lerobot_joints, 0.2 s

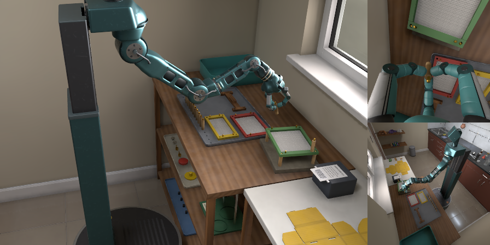R joints -5 43 75 -21 -68 -157, 701 2 148, 22 -8 -97, -92 32 -24, 9, tips 0 -14 135, 11 6 136, -11 6 136. Torso joints 618. Base. Camera -92 -1473 1056, 21 83 -52, 97 -24 0
{"j1.pos": -4.9, "j2.pos": 42.8, "j3.pos": 74.6, "j4.pos": -21.0, "j5.pos": -67.7, "j6.pos": -157.1, "grip.pos": 6, "thumb_x.pos": 0.0, "thumb_y.pos": -13.7, "thumb_z.pos": 135.4, "index_x.pos": 11.0, "index_y.pos": 6.4, "index_z.pos": 135.6, "middle_x.pos": -10.7, "middle_y.pos": 6.2, "middle_z.pos": 135.8, "t1.pos": 617.6, "forward.pos": 0.0, "left.pos": 0.0, "turn_left.pos": 0.0}

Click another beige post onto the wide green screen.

{"j1.pos": -0.1, "j2.pos": 47.2, "j3.pos": 65.4, "j4.pos": -17.7, "j5.pos": -60.0, "j6.pos": -160.7, "grip.pos": 0, "thumb_x.pos": 0.0, "thumb_y.pos": -10.0, "thumb_z.pos": 133.0, "index_x.pos": 4.6, "index_y.pos": 2.7, "index_z.pos": 131.5, "middle_x.pos": -5.2, "middle_y.pos": 2.5, "middle_z.pos": 131.6, "t1.pos": 617.6, "forward.pos": -0.1, "left.pos": 0.0, "turn_left.pos": 0.0}
